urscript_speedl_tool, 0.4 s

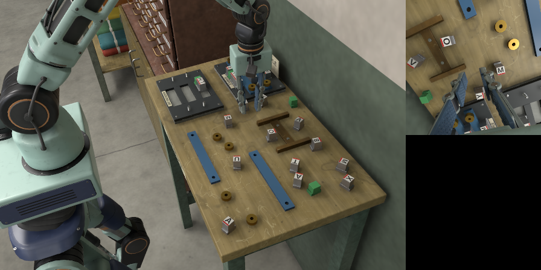R 70 687 855, -1 100 1, -98 -1 -20, 30. Base. Camera 1622, -6 68 73, 100 9 0

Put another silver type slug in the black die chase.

speedl(in_tool([0.150, -0.080, 0.026, 0.00, -0.01, 0.11]), a=5)
rq_move(200)
set_base([0.000, 0.000, 0.000])
